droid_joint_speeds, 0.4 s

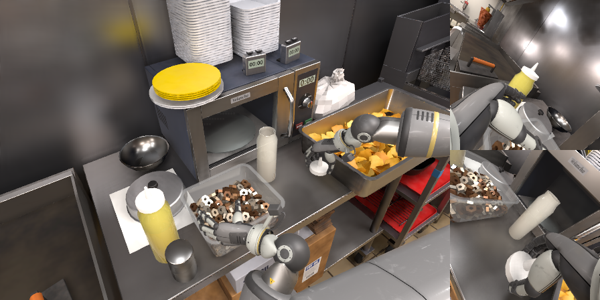R joints 128 72 -118 105 86 -46 14, 617 -330 113, 0 0 -100, 94 35 0, 49, tips 13 9 105, 19 70 105, 4 70 105, -11 64 102, -24 65 92. L joints 44 3 -50 122 -54 -101 129, 594 29 184, 96 -21 -21, -21 -98 0, 81, tips 13 8 104, 18 -87 105, 4 -87 106, -10 -87 102, -23 -85 87. Torso joints 212. Camera 179 210 741, 69 -35 -64, -50 -86 -7

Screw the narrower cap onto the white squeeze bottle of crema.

[0.13, -0.04, 0.24, -0.30, 0.87, -0.38, -1.25, 0.58, 0.000, 0.000, 0.000, 0.000, 0.000, 0.000, 0.000, 0.000, 0.000, 0.000, 0.000, 0.000, 0.000, 0.000, 0.000, 0.57, -0.17, 0.04, -0.48, 0.80, 0.33, -0.06, 0.00, 0.000, 0.000, 0.000, 0.000, 0.000, 0.000, 0.000, 0.000, 0.000, 0.000, 0.000, 0.000, 0.000, 0.000, 0.000, 0.001]
